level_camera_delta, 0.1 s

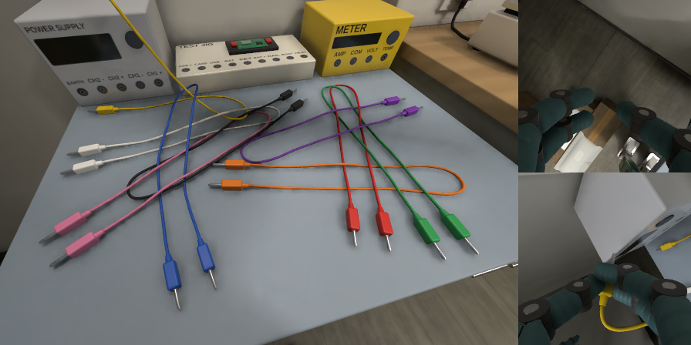R -187 7 338, -77 58 26, 50 81 -31, 0, tips 0 -8 145, 12 -1 143, -12 13 147. L -495 0 150, -33 94 6, 67 19 72, 19, tips 0 19 145, 12 -17 147, -12 -17 147. Base. Head -15 52. Camera 236, 0 79 61, 100 0 0

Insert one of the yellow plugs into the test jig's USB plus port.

R527513517469528503500t500510495i500498498m500482491 L500500500500500500501t500500500i500500500m500500500 B500500500 E501500
